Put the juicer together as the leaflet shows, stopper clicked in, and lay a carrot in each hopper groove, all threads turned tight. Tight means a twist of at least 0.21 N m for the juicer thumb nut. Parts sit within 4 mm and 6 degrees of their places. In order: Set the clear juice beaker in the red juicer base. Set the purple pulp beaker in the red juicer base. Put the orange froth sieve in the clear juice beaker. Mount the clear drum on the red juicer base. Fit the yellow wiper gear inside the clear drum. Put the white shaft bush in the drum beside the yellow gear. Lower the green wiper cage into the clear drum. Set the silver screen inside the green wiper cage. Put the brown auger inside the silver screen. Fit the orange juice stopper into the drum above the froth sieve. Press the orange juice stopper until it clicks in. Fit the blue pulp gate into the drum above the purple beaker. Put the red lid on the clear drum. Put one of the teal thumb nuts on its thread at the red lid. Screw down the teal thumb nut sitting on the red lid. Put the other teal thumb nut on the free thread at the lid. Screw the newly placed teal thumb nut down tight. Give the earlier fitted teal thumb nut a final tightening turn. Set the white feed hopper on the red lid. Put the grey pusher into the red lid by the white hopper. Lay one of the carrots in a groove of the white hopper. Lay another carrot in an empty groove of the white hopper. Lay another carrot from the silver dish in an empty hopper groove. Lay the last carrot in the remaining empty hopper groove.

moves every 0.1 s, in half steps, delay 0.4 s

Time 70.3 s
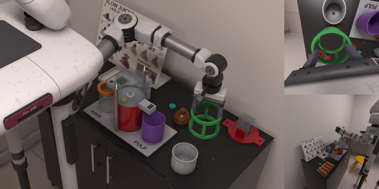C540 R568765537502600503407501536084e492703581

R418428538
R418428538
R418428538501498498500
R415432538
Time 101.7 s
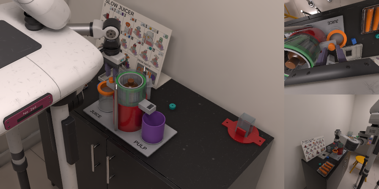C540 R478767586499600500424500565029e389717579

R505524497
R505522497
hold
hold
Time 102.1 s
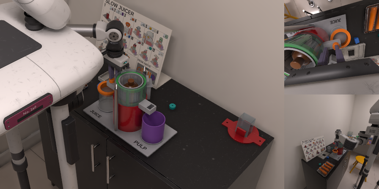C540 R481769584499600500425499566023e391717581

R500502500
R496486505
R495482506
hold
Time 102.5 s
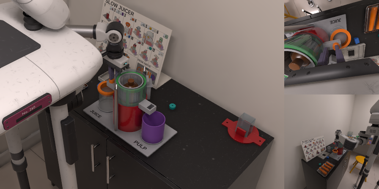C540 R481770584499600501425499566023e392717581

hold
hold
R500474500
R500446500
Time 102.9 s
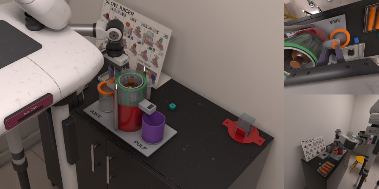C540 R481768584499600500425499566023e391716581

R500426500
R497426503500500500512
R490452521500496500500
R480488541500490500500e486476483
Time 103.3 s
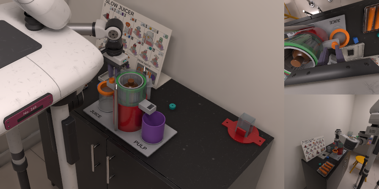C540 R480765585500600500425500566023e391715580

R474532554499488502500e479482479
R472564560500486500500e479508485
R471578562500486500500
R471580562500486500500
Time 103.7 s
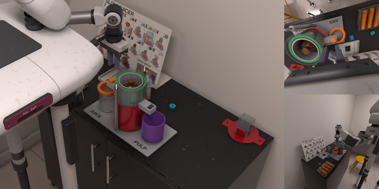C540 R480752586500600500424500565024e391709579

R472582560502486501500
R475584557503486500500
R474586554501488498500
R477588551500488500500
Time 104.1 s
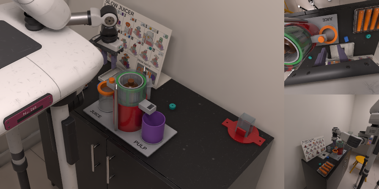C540 R474762598499600499418500558035e387710576

R479588546500488500500
R482584540502490501500
R484570531503492500500
R489550525
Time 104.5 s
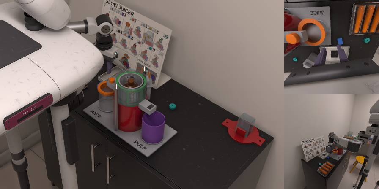C540 R468780610499600500413500549035e385720576

R494526513500498500500
hold
hold
R501500498
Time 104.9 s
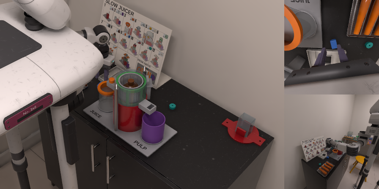C540 R464796618499600500410499543035e385728577

R500500500
hold
R500508500
R500526500
R500538500
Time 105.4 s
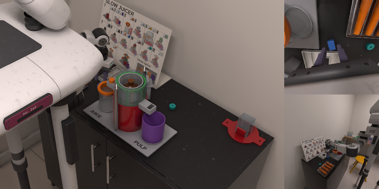C540 R463801620499600500409499542035e386730577

R500538500
R500528500
hold
R500504500
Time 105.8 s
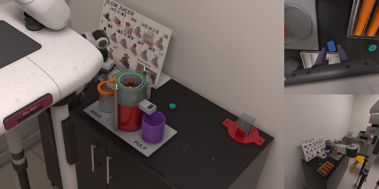C540 R463805620499600500409499542035e386731577

hold
R500500500500500500480
hold
hold
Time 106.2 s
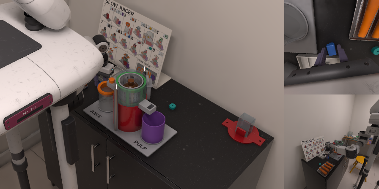C540 R463809620499600500409499542035e386733577

hold
hold
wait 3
R500500500500500500504
hold
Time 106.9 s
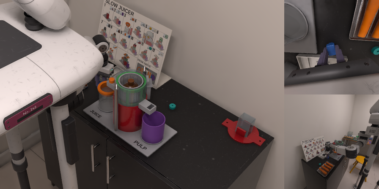C540 R463809620499600500409499542023e386733577

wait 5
R503472497
R508440491500502500500e494476498
R515414479500504503500
R526404467500504503500
R532400459499504504500
R532400456499504504500
R535402453499506504500
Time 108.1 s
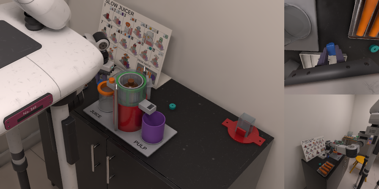C540 R464803620499600500409499542023e386731577

R539404452499506504500
R543408447499506504500
R544412446499506504500
R545414441499506504500
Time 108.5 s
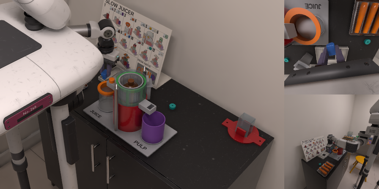C540 R470783612496600500411496545023e388719579

R545414441499508504500
R548418438498508506500
R552424436499508507500
R558436429500508506500
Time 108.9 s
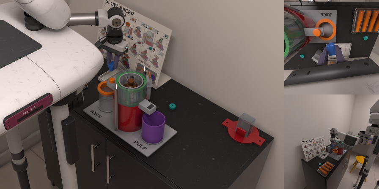C540 R477765603494600501413494549023e394707581

R562450421500508506500
R564472416499510507500
R569492414501510508500
R569512414501510508500
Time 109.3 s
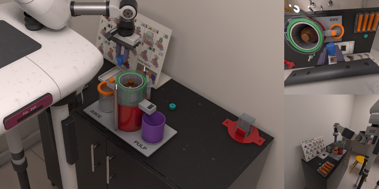C540 R487747590490599501416491553023e405696584

R566526417499510507500e608508522
R561544423500510506500e607526523
R554562433500508506500
R539582452
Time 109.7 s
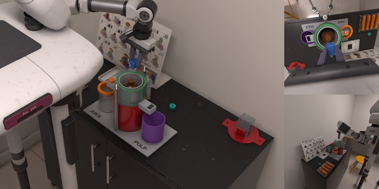C540 R503738571484599503421485559023e424687587

R523592470500504500500
R512582486
R505562494
R501534498500500500500
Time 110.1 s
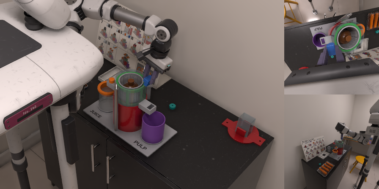C540 R514745556479598505426481564023e446689590

hold
hold
hold
hold
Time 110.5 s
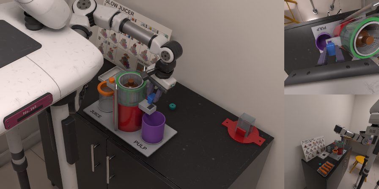C540 R519764551478597505427480566023e454696593

R498504499
R498510499
R498514499
R501512498
R503508500
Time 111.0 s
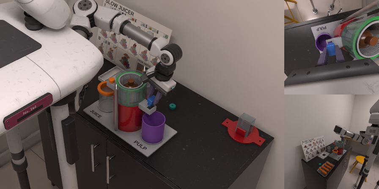C540 R519765551478597505427480566023e454697593

R506504500
R506502500
hold
R503502500500500497500
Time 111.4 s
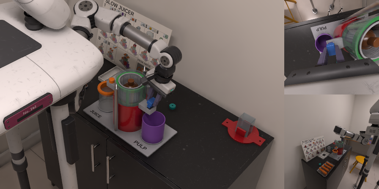C540 R519768550478597505427480566023e455698593

R502504501500500494500
R497510500498500487500
R494514500494500479500
R494516500494502476500
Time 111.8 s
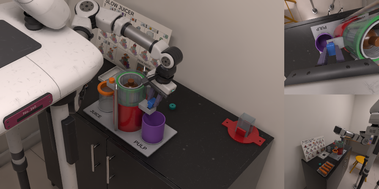C540 R520768550478597506427480566023e456698593

R496514499494502476500
R497512500496500483500
R499510502498498490500
R499506502498500496500
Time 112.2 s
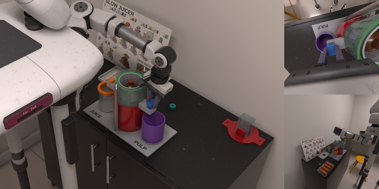C540 R519770551489599503426489566023e450700594

hold
hold
hold
R500500500500500500510
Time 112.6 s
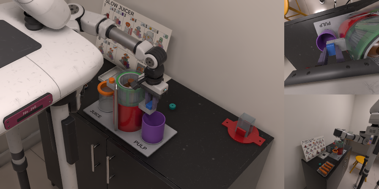C540 R518773551499600501425499566023e442704596

R500500500500500500509
hold
hold
hold
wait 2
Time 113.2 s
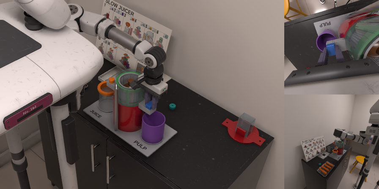C540 R518773551500600500425500566023e441705596

hold
R500472500
R500442500
R500420500
R503414500500498500534
R521420503500490500500
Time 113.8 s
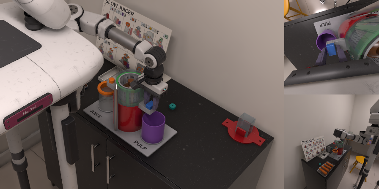C540 R518772551500600500425499567032e441705596

R546438505499478502500
R576478507497466503500e574502500
R596520508496456505500e592524503
R606544509495452503500
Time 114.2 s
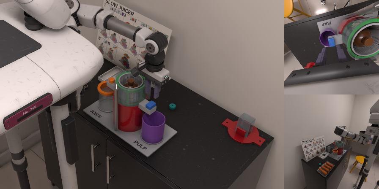C540 R519755551500600500424500565032e439698594

R606546509496452502500
R606544509496452499500
R607544510496450499500
R607546510496450499500
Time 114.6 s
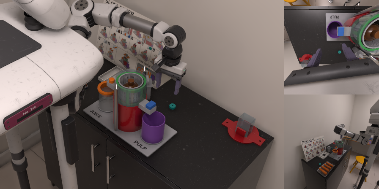C540 R535753552498600498410499543066e453697593

R607546510496452499500
R607546510496452499500
R607544510494450498500
R609546512495450496500
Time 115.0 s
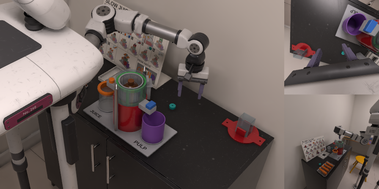C540 R558762554498600494400499509066e472701590

R609546512495452496500
R610546510497452495500
R609546512498452496500
R609544512498452496500
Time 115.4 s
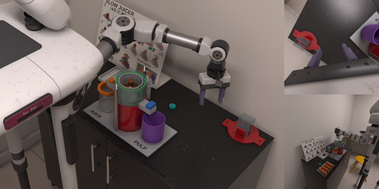C540 R577770556501600490402498479066e489708584

R604542510497454495500
R586536510497462495500
R563528509498470496500
R534514506
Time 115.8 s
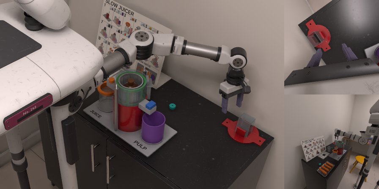C540 R603780559507599489418499443066e506716572

R513506503501494498500
hold
hold
R500520500
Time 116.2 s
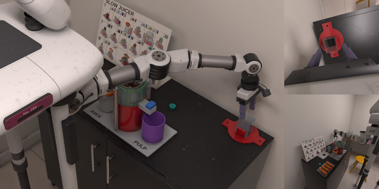C540 R618787560512599489435499424066e521724554

R500538500
R500548500
R500546500
R500544500
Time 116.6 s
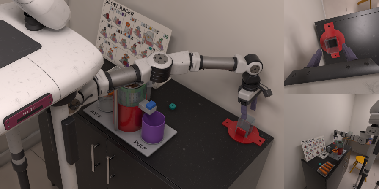C540 R619787560513599489436500423066e523725551

R500536500
R500522500
hold
hold
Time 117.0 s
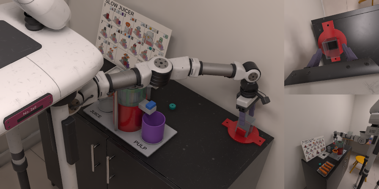C540 R619797560512599489436500423066e523730551

R500498500501500498472
hold
R500500500
hold
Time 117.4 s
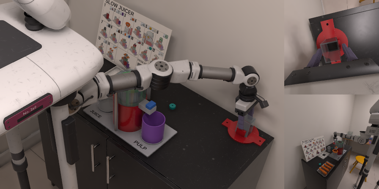C540 R619801560512599489436500423066e524732550

hold
hold
hold
hold
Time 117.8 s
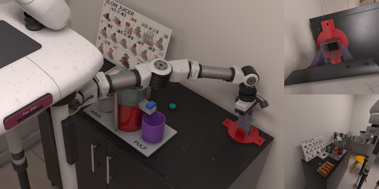C540 R619801560513599490436501423046e523732551

R494474500500502500500
R483448501500506500500
R458430503500516500500
R431430504499526502500
R415432506499532502500
R410434507499534502500
